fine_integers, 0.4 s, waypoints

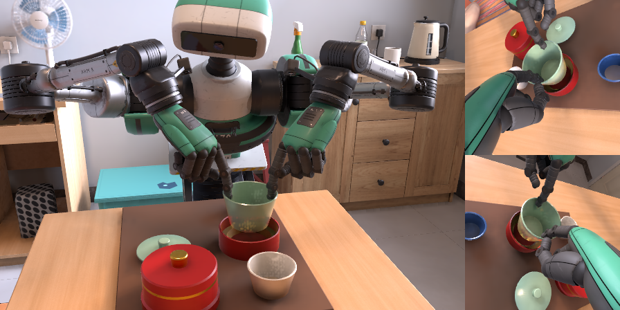R 586 -102 876, -9 -13 -99, 55 82 -16, 0, tips 33 79 94, 29 110 122, 5 40 64, -10 37 58, -22 37 54. L 583 89 869, -8 12 -99, -56 81 15, 0, tips 33 -78 95, 29 -111 121, 5 -40 64, -10 -37 59, -22 -37 54. Base. Camera 1281 -131 1194, -92 13 -36, 14 99 0
58550,-10220,87556,-9013,-29476,2388,0,3292,7851,9427,2855,10955,12159,513,4022,6416,-1011,3742,5841,-2222,3745,5449,58310,8948,86942,9201,-29505,-2233,0,3275,-7815,9451,2874,-11106,12111,530,-4026,6375,-951,-3715,5864,-2205,-3737,5425,0,0,0

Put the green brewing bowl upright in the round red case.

58826,-10557,86777,-9230,-29412,2466,0,3291,7845,9424,2355,9356,12558,500,4004,6489,-1016,3751,5832,-2167,3751,5503,58561,9182,86090,9408,-29439,-2369,0,3262,-7803,9517,2266,-9284,12605,528,-4028,6365,-956,-3697,5916,-2210,-3731,5404,-3,1,0
